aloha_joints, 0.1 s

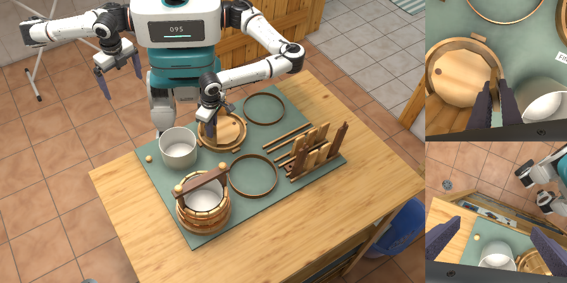R joints 115 49 -81 118 -61 106 31, 340 -190 279, 0 0 -100, -69 73 0, 128. L joints 93 33 -89 105 -87 91 131, 434 116 111, 0 -1 -100, 86 -51 1, 14. Torso joints 385. Base. Camera 1320 127 1282, -58 -1 -81, 2 100 -2
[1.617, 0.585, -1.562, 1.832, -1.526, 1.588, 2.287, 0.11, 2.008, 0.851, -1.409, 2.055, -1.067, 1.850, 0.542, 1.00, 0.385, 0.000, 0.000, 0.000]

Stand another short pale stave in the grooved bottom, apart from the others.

[1.603, 0.587, -1.570, 1.835, -1.542, 1.574, 2.287, 0.00, 2.008, 0.851, -1.409, 2.055, -1.067, 1.850, 0.542, 1.00, 0.385, 0.000, 0.000, 0.000]
